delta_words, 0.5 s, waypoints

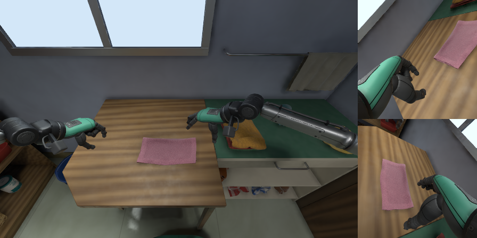R 87 434 360, -9 99 6, -83 -11 55, 96, tips 15 -11 123, 21 104 125, 4 105 125, -12 106 122, -28 102 104. L -309 442 331, 7 99 12, -48 14 -86, 24, tips 15 -19 124, 15 -74 125, 6 -44 74, -10 -40 66, -22 -39 59. Base. Head 0 41. Camera 1375, 0 70 71, 100 0 0

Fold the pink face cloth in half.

R left 57 down 13 away 5 tipnear 1 ccw 8 tipright 1 close 46t500529501i500474500m500476500r500478500l500478506 L right 0 tipaway 0 close 1t500500500i500500500m500500499r500500499l500500500 B500500500
